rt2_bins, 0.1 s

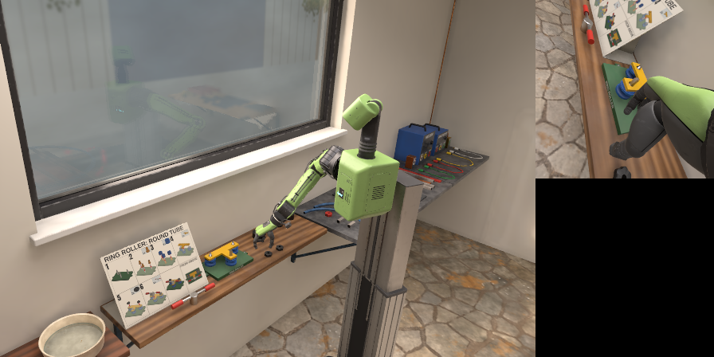R 272 -391 117, -4 -6 -100, 96 -29 -2, 35, tips 15 12 125, 15 81 126, 6 43 74, -10 40 66. Base. Camera 1047 1197 1243, -41 -82 -40, -90 42 5

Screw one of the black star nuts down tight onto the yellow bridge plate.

0 122 120 122 128 129 140 161 128 128 128 128 128 128 128 128 128 128 128 128 128 128 128
